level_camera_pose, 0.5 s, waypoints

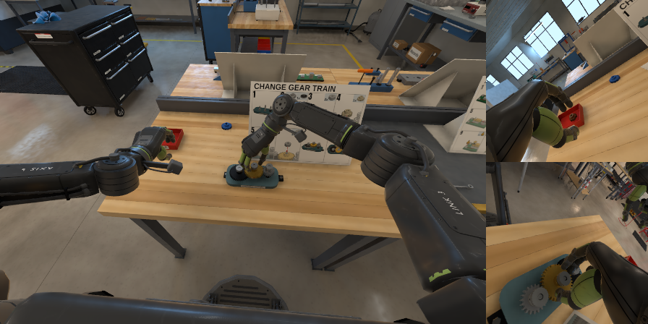R 41 497 401, -1 100 0, -88 -1 -47, 33, tips 15 23 124, 24 71 125, 6 71 125, -10 40 66, -21 39 59. L -230 401 392, 0 86 50, 1 50 -86, 34, tips 15 -22 124, 23 -72 126, 6 -72 126, -10 -41 66, -21 -39 59. Base. Head 4 50. Camera 573, 0 77 64, 100 0 0
R510624350499600500412499453033t500500500i500500500m500500500r500500500l500500500 L442600348500586550501550414034t500500500i500500500m500500500r500500500l500500500 B500500500 E500500

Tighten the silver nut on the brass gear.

R510624350499600500425500434006t501510499i500491500m500491500 Lt500501500m500499500l501500499
